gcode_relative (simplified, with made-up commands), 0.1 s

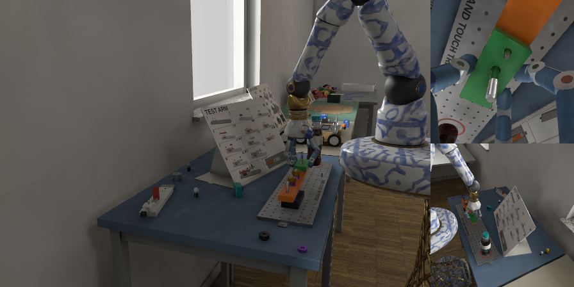R 357 66 94, -4 -1 -100, 100 0 -4, 37, tips 0 -38 147, 16 12 144, -17 12 144. Base. Camera 154 1239 445, 38 -89 -24, -92 -39 -2

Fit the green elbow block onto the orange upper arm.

G91 G1 X0.0 Y0.0 Z0.0 A0.0 B0.0 C0.0 S21.7
M100 (thumb) 0.0 -5.0 2.0
M100 (index) -1.3 5.1 0.7
M100 (middle) 1.4 3.5 0.5
